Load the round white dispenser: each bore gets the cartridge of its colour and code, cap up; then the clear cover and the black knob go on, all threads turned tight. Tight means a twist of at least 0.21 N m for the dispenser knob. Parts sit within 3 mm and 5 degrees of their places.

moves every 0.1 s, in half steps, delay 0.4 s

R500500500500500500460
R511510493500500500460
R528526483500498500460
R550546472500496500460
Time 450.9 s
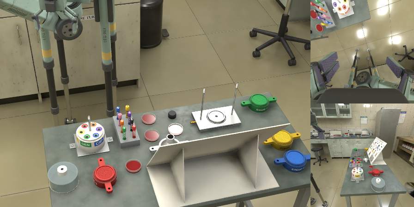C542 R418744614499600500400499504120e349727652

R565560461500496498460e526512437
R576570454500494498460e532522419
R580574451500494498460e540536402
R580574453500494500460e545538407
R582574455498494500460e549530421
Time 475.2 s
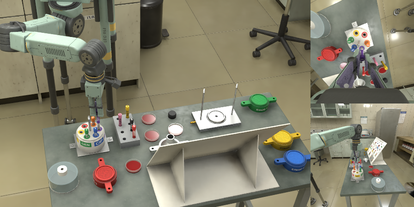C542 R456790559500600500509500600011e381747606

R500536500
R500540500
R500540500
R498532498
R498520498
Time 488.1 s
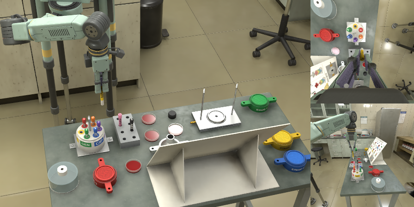C542 R457770567500600500470500595011e384742607

R480584484498480502500e469522508
R491576495500484502500e479518504
R498554500500490500500
R500528500
R500510500
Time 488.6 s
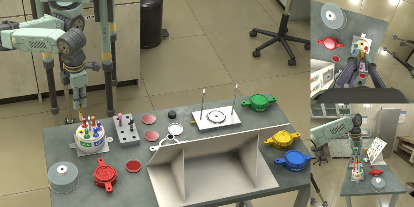C542 R441780556500600500451500587011e375748608

hold
hold
R502506500
R502512498
R502522498
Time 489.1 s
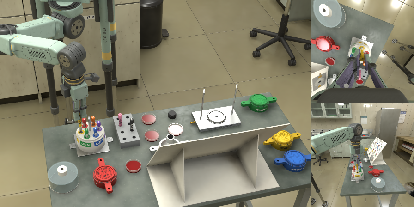C542 R440789555500600500446500584011e371752608

R502528500
R500538500
R500542500
R500540500
R500530500
R498520500
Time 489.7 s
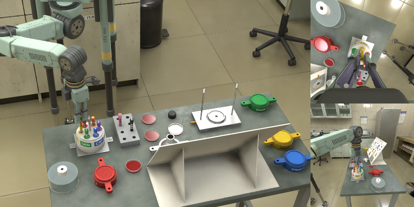C542 R440793555500600500446500584011e371754608

R498512500
hold
hold
hold
R500500500500500500506
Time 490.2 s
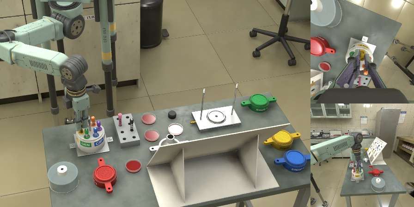C542 R440802555500600500446500584011e369758608

hold
hold
hold
R500488500
R500466498
R499450490
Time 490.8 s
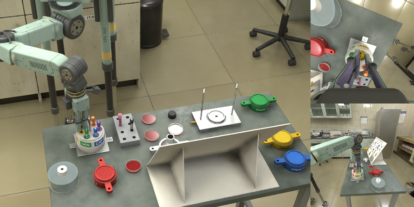C542 R440803555500600500446500584016e369758608

R495446477
R489460454500500500531
R482478427
R476500409
R475518402
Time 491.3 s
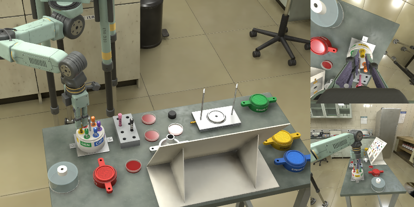C542 R440797554500600500446500584017e370756608

R475528402
R477534403
R477534405
R480536413
R484536434
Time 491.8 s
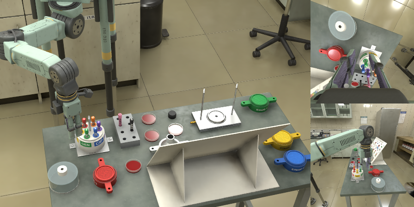C542 R436792536500600501446500584042e380755603

R491538459
R496528481
hold
hold
hold
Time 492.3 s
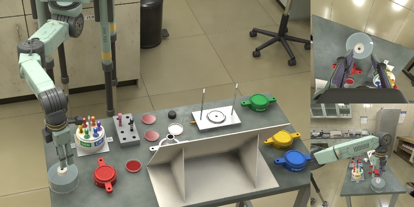C542 R430801514501600501446499584048e399760596

R498514500
R496526500
R496532500
R498526500500500500477
R500518500
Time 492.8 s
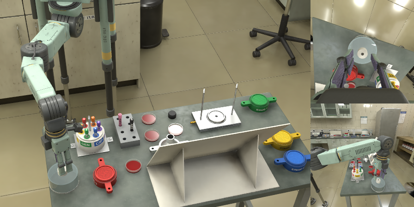C542 R430804512500600500446500584048e400762595

R500512500
hold
hold
hold
hold
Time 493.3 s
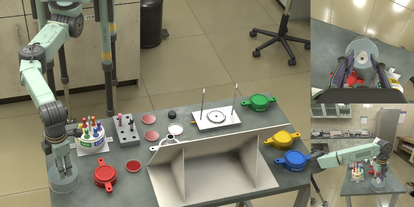C542 R429811512500600500446500584043e397765595

R500500500500500500494
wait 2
R500478500
R500452500
R502420502500496500500
R504406504500492500500
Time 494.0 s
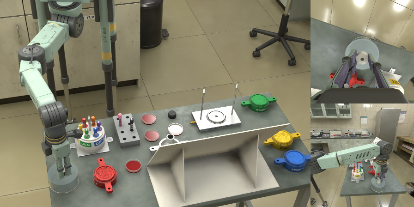C542 R429811512500600500446500584031e397765595

R508398517500486500500
R514404534500482502500
R522416555500480502500
R530428572500478500500
R532446584502478498500
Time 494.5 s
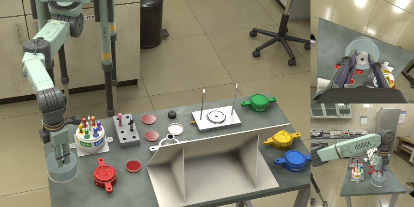C542 R430794512501600500443500582031e402758595

R538458591502478498500
R539472597502478500500
R541482599502480500500
R539500597502480498500
R536520587502480498500
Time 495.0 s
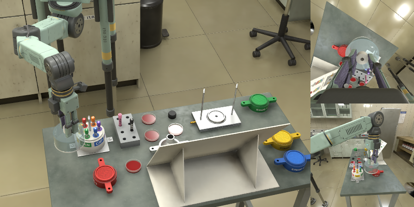C542 R436776529500600499429500570031e394748601

R528546570504482498500
R520562549504484498500
R511560525502488498500
R505548511500492500500
R502526502
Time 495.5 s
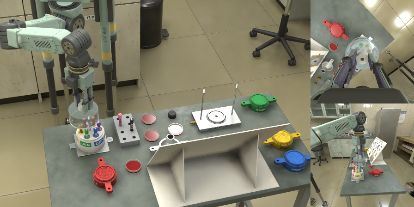C542 R446776553499600499417500556031e381745606

hold
hold
hold
R500500498
R500502496
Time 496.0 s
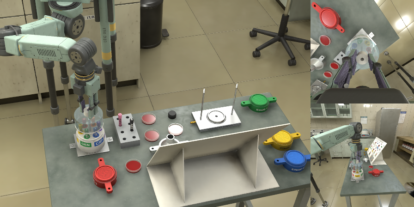C542 R448787557499600500413500549031e376751606

R500504496
R500508498
R500510500
R498510500
R498510500
R500510500
R500512500
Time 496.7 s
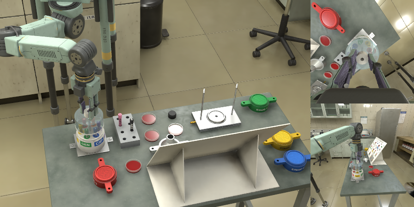C542 R448788557500600500413500549031e377752605

R500512500
R500510500
R500510500
R500510500
R500512500
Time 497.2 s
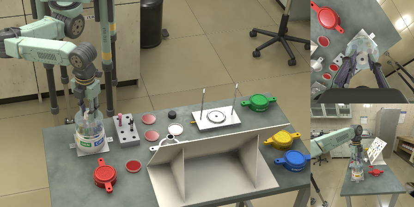C542 R448791557499600500413500549031e376753605

R500512500
R500510500
R500510500
R500510500
R500508500
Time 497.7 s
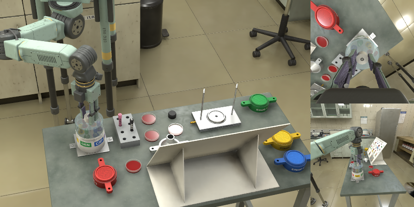C542 R448794557500600500413500549031e375755605

hold
hold
R500500500
hold
R500500500500500498511
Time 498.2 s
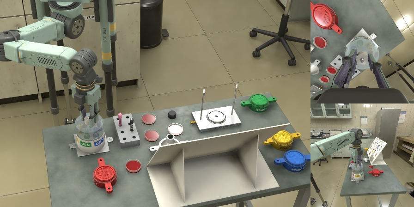C542 R448797557499600500413500549031e375756605

hold
R500500500500500500500
hold
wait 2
R500488500
R502466500
